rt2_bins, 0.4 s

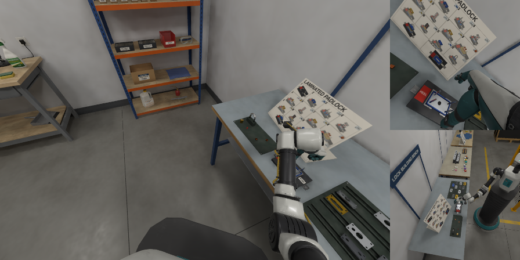R 557 -359 114, 0 -4 -100, 61 -80 3, 96, tips 15 -11 123, 24 106 124, 6 105 126, -10 40 72, -21 38 73. Base. Camera 70 18 691, 66 18 -73, 26 -96 0

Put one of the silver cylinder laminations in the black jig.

0 127 126 128 128 128 128 37 128 141 130 128 120 130 128 121 128 127 128 128 128 129 126 128 128 128
